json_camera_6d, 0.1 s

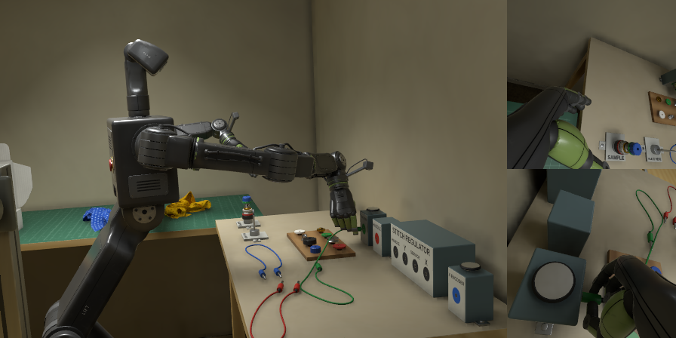R 307 192 1619, 30 91 29, -13 34 -93, 0, tips 15 36 106, 19 57 107, 6 45 63, -10 43 56, -22 42 50. L -31 -15 2070, 6 62 -78, -86 -37 -36, 96, tips 15 12 123, 21 -106 124, 4 -106 125, -13 -107 122, -28 -104 102. Base. Camera 471, -5 -99 -14
{"right": {"position": [0.307, 0.192, 1.619], "rotation": [0.945, -0.244, -0.220, -0.127, 0.344, -0.930], "gripper": 0.000, "thumb": [0.015, 0.036, 0.106], "index": [0.019, 0.057, 0.107], "middle": [0.006, 0.045, 0.063], "ring": [-0.010, 0.043, 0.056], "little": [-0.022, 0.042, 0.050]}, "left": {"position": [-0.031, -0.015, 2.070], "rotation": [0.513, -0.689, -0.511, -0.856, -0.372, -0.358], "gripper": 0.096, "thumb": [0.015, 0.012, 0.123], "index": [0.021, -0.106, 0.124], "middle": [0.004, -0.106, 0.125], "ring": [-0.013, -0.107, 0.122], "little": [-0.028, -0.104, 0.102]}, "base": [0.000, 0.000, 0.000]}

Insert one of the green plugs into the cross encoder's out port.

{"right": {"position": [0.319, 0.191, 1.618], "rotation": [0.942, -0.247, -0.227, -0.133, 0.345, -0.929], "gripper": 0.000, "thumb": [0.024, 0.063, 0.085], "index": [0.024, 0.034, 0.089], "middle": [0.006, 0.045, 0.063], "ring": [-0.010, 0.043, 0.055], "little": [-0.022, 0.042, 0.050]}, "left": {"position": [-0.030, -0.014, 2.070], "rotation": [0.514, -0.689, -0.511, -0.856, -0.373, -0.358], "gripper": 0.096, "thumb": [0.015, 0.012, 0.123], "index": [0.021, -0.106, 0.124], "middle": [0.004, -0.106, 0.125], "ring": [-0.013, -0.107, 0.122], "little": [-0.028, -0.104, 0.102]}, "base": [0.000, 0.000, 0.000]}
